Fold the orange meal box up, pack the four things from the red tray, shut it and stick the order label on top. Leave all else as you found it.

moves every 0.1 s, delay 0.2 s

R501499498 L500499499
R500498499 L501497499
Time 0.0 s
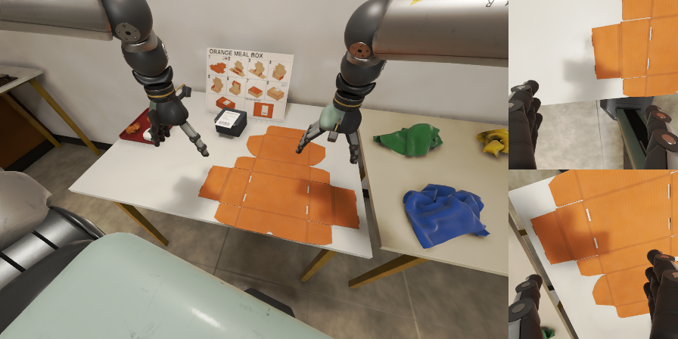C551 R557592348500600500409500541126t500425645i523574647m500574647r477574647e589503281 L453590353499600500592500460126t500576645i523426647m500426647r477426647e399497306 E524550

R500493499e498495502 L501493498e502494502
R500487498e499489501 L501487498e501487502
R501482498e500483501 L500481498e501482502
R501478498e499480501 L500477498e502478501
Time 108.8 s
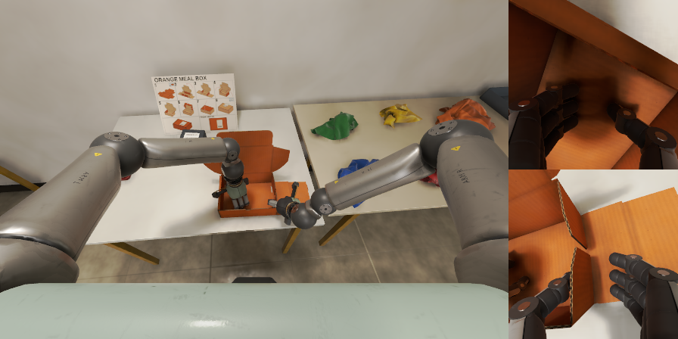C555 R533678341484580558598522497040t500471645i523528647m500528647r477528647e602565315 L486687348500600499459500591035t500526644i523474646m500474646r477474646e430577320 E500554

hold
R499490499498500500500t500503500i500496500m500497500r500496500e511500494
R499478499496501500500t500505500i500495500m500495500r500495500e522501487
R500466499494502499500t500501500i500499500m500499500r500499500e527501484
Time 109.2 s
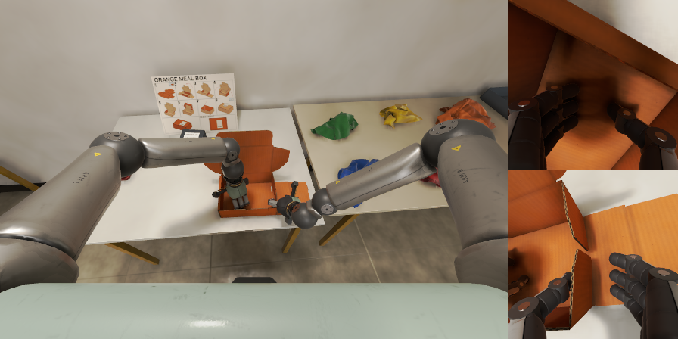C555 R533677341483580558598522498039t500471645i523528647m500528647r477528647e604565314 L487686347500600499459501591035t500526644i523474646m500474646r477474646e430577320 E500554

R501461500493503499500t500504499i500498499m500498499r500498499
R504462502491507502500t500501500i500499500m500499500r500498500
R506468503489512506500i500499500m500499500r500498500
R510479505487519511500t500504499i500498500m500498500r500498500
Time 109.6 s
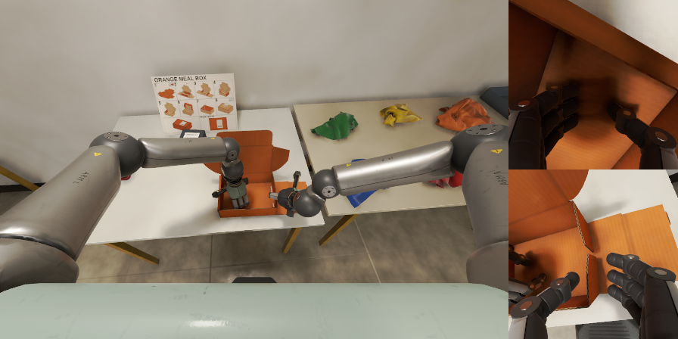C555 R534661341486585550597522490033t500474644i523524646m500525646r477524646e612562310 L486686348500600499459500591035t500526644i523474646m500474646r477474646e430577320 E500554

R513490508485525514500t500505499i500497499m500497499r500497499
R515495508484527516500t500500501i500499500m500499500r500499500
R515495509485528517500t500501500r500499500
R516495508485527517500t500498501r500501501
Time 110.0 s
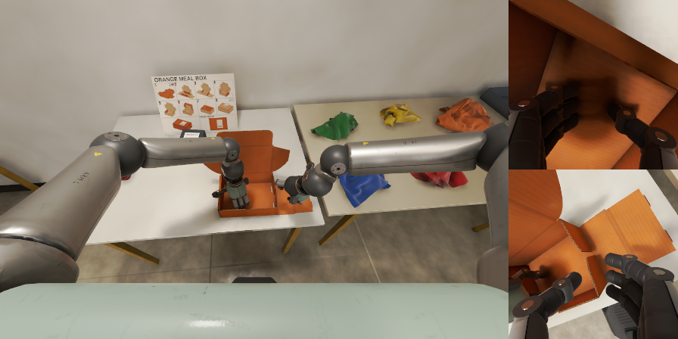C555 R539655343482591537581535453027t500477644i523522646m500523646r477522646e619558305 L487686348500600499459500591035t500526644i523474646m500474646r477474646e430577320 E500554

R515496508485527517500r500501500
R515496508485527516500
R515497508485527516500e514499484
R515499508484528515500
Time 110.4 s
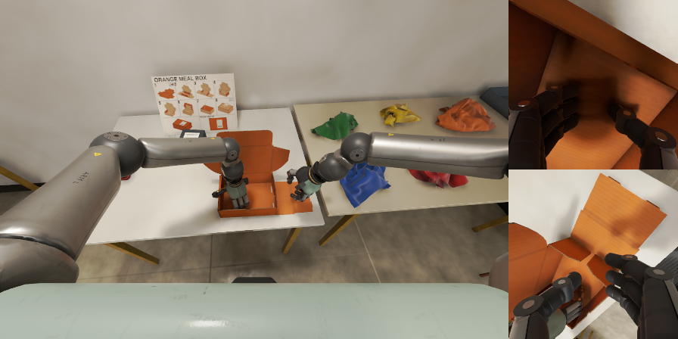C555 R545653345473592527550538422029t500476645i523523646m500523646r477523647e626558298 L486686348500600499459500591035t500526644i523474646m500474646r477474646e430577320 E500554

R515501507483528513500
R515504507482527511500
R515506507481527509500
R516508507480528508500
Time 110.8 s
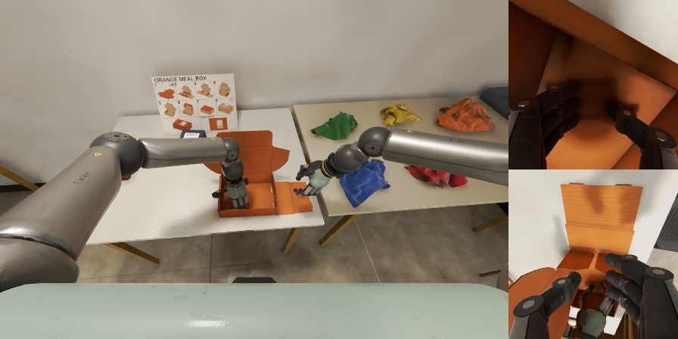C555 R551653348463591519505522403030t500476645i523523646m500523646r477523646e631559292 L486687348500600499459500591035t500526644i523474646m500474646r477474646e430577320 E500554

R515509507480527507500
R515510507479527507500
R515510507478527507500
R515510507478527507500
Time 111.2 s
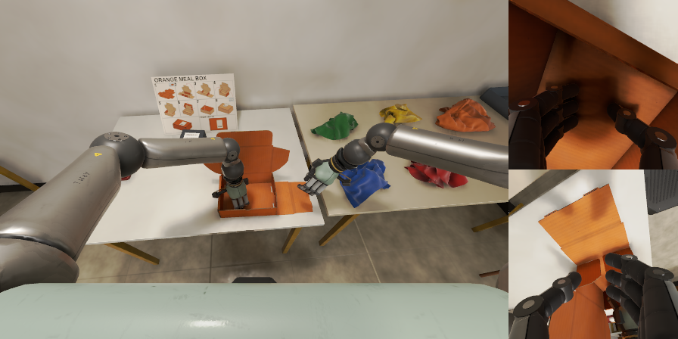C555 R558656350457590509464491407030t500476645i523523646m500523646r477523646e632562291 L486687348500600499459500591035t500526644i523474646m500474646r477474646e430577320 E500554

R515510506479527507500
R515510506480527506500e497507502
R516511506479527506500
R513515508479527505500
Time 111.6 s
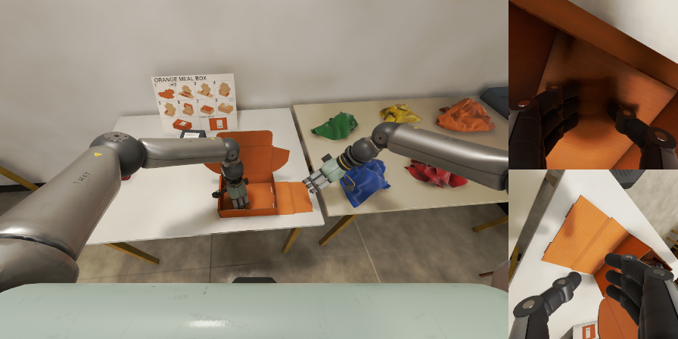C555 R565661352448585500434460437030t500476645i523523646m500523646r477523646e630566291 L486687347500600499459500591035t500526644i523474646m500474646r477474646e430577320 E500554

R510521507480527504500
R505523506483522502500
R503522504487517500500
R500513503493510499500
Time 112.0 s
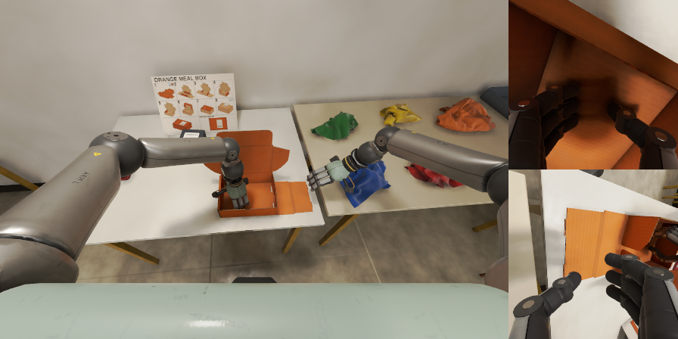C555 R571669355440580497421441486030t500476645i523523646m500523646r477523646e626572294 L486686347500600499459500591035t500526644i523474646m500474646r477474646e430577320 E500554

hold
hold
hold
R499508499
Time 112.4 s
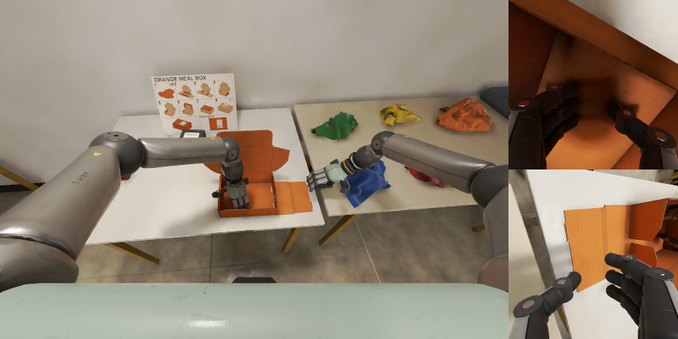C555 R571672356441580497420440497030t500476645i523523646m500523646r477523646e624575295 L486686347500600499459500591035t500526644i523474646m500474646r477474646e430577320 E500554

R497517497
R496521495
R497518496
R498511498
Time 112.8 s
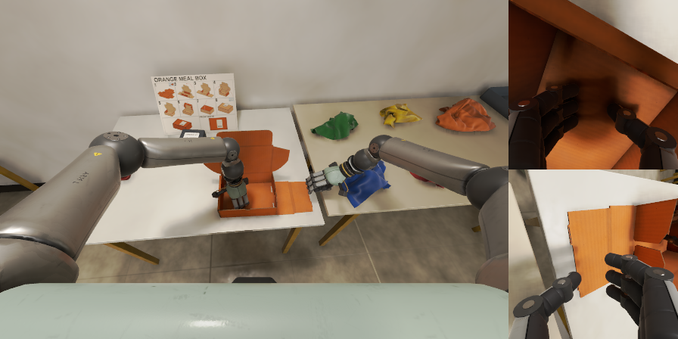C555 R570678355441580497420441497030t500476645i523523646m500523646r477523646e623578295 L486686347500600499459500591035t500526644i523474646m500474646r477474646e430577320 E500554

hold
hold
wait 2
R500502501
R500504501
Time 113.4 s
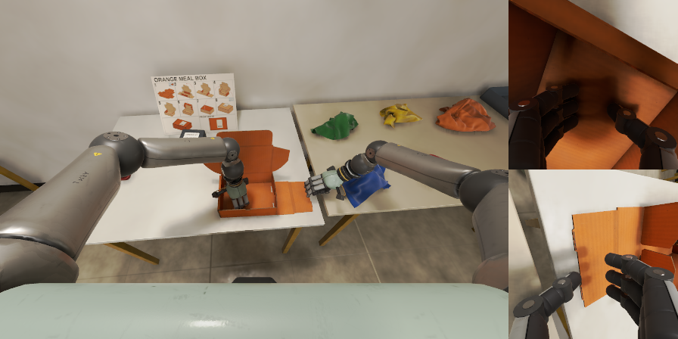C555 R570681354441580497420441496030t500476645i523523646m500523646r477523646e622579295 L486686347500600499459500591035t500526644i523474646m500474646r477474646e430577320 E500554

R499504500
R499503500
R499503501
R499504501
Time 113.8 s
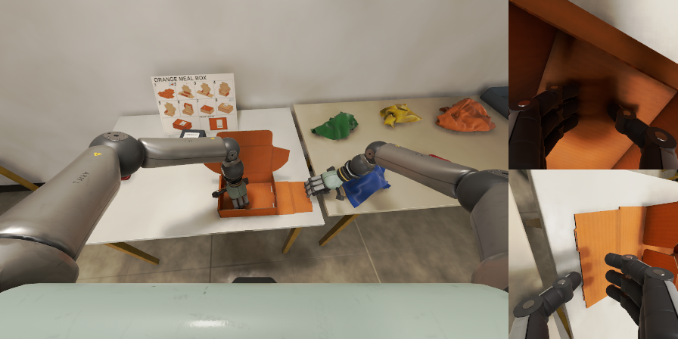C555 R570682354441580497420441497030t500476645i523523646m500523646r477523646e621580295 L486686347500600499459500591035t500526644i523474646m500474646r477474646e430577320 E500554

R499500500
hold
hold
hold
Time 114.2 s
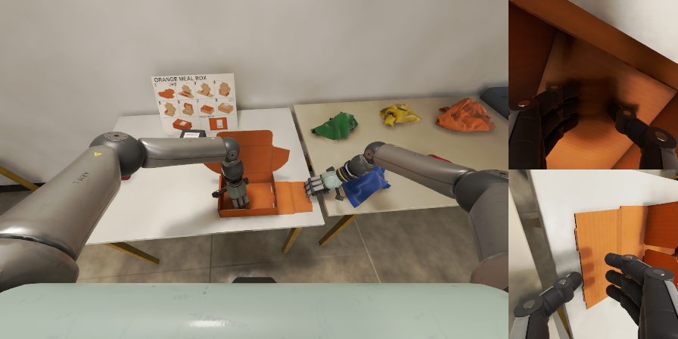C555 R570682354441581497419441496029t500476645i523523646m500523646r477523646e621580295 L487686348500600499459500591035t500526644i523474646m500474646r477474646e430577320 E500554

Rt500499500
hold
R499500500500500498500t500499500
R495499498500501492500
R492499497501502488500
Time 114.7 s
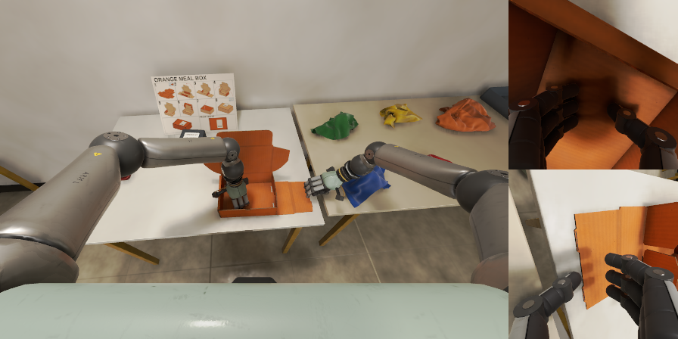C555 R570682354441581497419441496030t500476645i523523646m500523646r477523646e621580295 L486686347500600499459500591035t500526644i523474646m500474646r477474646e430577320 E500554

R494499498501501491500
hold
R500500500
hold
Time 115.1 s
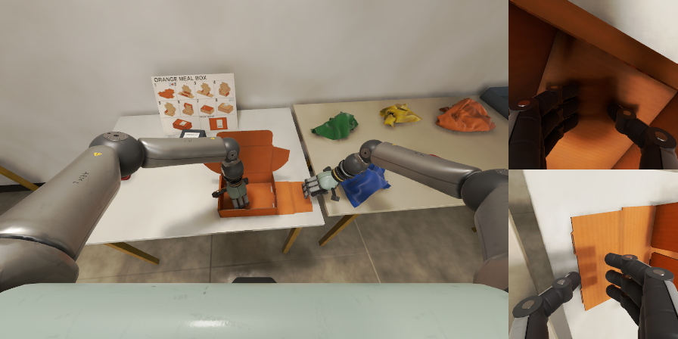C555 R568682353452587499413452497030t500475645i523523646m500523646r477523646e622578295 L487686348500600499459500591035t500526644i523474646m500474646r477474646e430577320 E500554

hold
R499501500
R499503500
R499504501
R500503501
